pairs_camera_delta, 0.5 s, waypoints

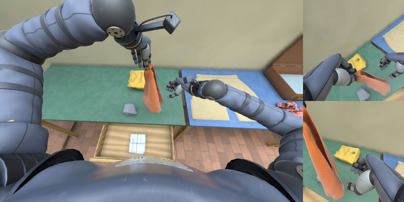R 93 -45 538, -57 44 69, -3 -85 52, 32, tips 15 23 124, 21 70 125, 4 71 125, -13 72 122, -28 73 109. L -18 -139 396, 9 54 84, -14 84 -52, 0, tips 15 -40 126, 22 -50 126, 4 -51 126, -13 -47 122, -27 -49 109. Base. Head 3 58. Camera 1526, 0 -53 -85

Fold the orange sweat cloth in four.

R: position x=+0 y=+0 z=+0 grip=+1 thumb thumb_x=+0 thumb_y=+0 thumb_z=+0 index index_x=+0 index_y=+0 index_z=+0 middle middle_x=+0 middle_y=+0 middle_z=+0 ring ring_x=+0 ring_y=+0 ring_z=+0 little little_x=+0 little_y=+0 little_z=+0 | L: position x=+0 y=+0 z=+0 thumb thumb_x=+2 thumb_y=-19 thumb_z=-7 index index_x=-2 index_y=+10 index_z=-3 middle middle_x=+0 middle_y=+5 middle_z=-2 ring ring_x=+0 ring_y=+0 ring_z=+0 little little_x=+0 little_y=+0 little_z=+0 | head pan=-0.2 tilt=+0.0
